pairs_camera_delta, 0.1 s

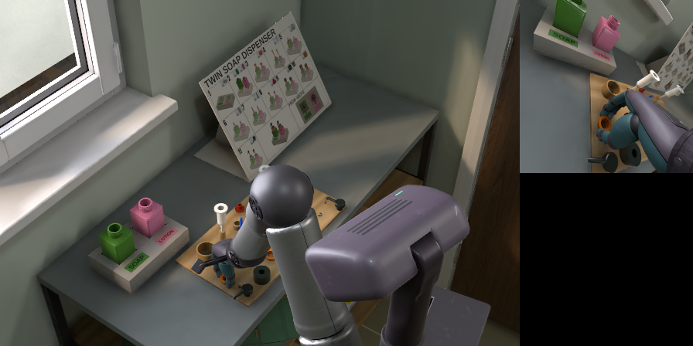R -78 239 1724, 1 74 67, -39 -61 69, 23, tips 15 28 124, 24 64 125, 6 67 125, -10 40 59, -21 40 54. Base. Camera 1354, -1 -74 -67

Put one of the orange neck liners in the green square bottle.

position x=+0 y=-3 z=-2 grip=-15 thumb thumb_x=+1 thumb_y=+12 thumb_z=-3 index index_x=-1 index_y=-6 index_z=-1 middle middle_x=+0 middle_y=-6 middle_z=-2 ring ring_x=+0 ring_y=+1 ring_z=-2 little little_x=+0 little_y=+1 little_z=-1
